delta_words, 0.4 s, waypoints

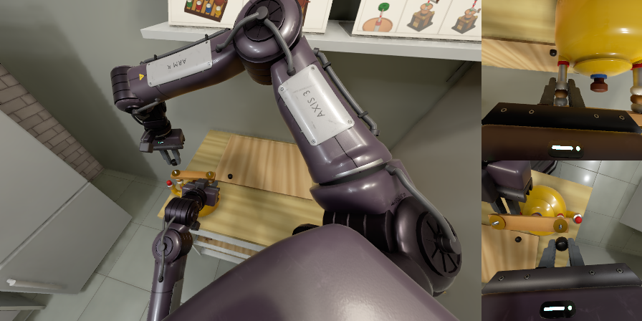R -236 422 377, 0 100 0, -100 0 -8, 21. L -110 513 344, 19 57 80, -97 0 23, 21. Base. Head -35 48. Camera 648, 0 74 67, 100 0 0

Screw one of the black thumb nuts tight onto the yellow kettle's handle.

R right 2 down 4 near 20 close 21 L down 1 tipaway 0 close 21 B500500500 E501500
